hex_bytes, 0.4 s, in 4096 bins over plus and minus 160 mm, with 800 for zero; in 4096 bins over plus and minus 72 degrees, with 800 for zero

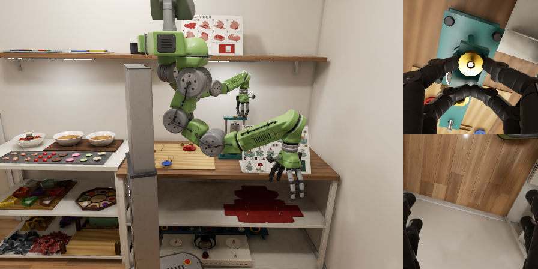R 325 508 959, 0 100 0, -32 0 95, 126, tips 18 -74 147, 18 74 147, -18 74 147, -18 -74 147. L 282 448 1866, 0 100 0, 28 0 -96, 22, tips 18 18 146, 18 -19 146, -18 -5 142, -18 5 142. Base. Camera 1522, 0 30 95, 100 -1 0

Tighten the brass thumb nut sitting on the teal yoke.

8008008008008008000008008008008008008008008008008008008008198717DF8077F94B5CA88038D18497FA6EB8688007598498008AB849800800800
